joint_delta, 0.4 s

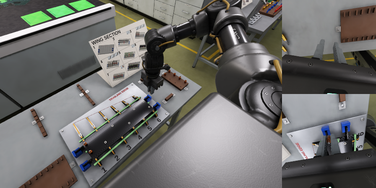R joints 95 55 -117 114 -67 -7 53, 437 -383 945, 0 0 -100, -100 -6 0, 11. L joints 95 72 -111 123 -76 -7 -57, 371 449 973, 0 0 -100, -29 -96 0, 26. Torso joints 830. Base. Camera 108 -47 1518, 48 -39 -79, -63 -78 0

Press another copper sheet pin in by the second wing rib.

R484369513586493464710489 L500500500499500500499500
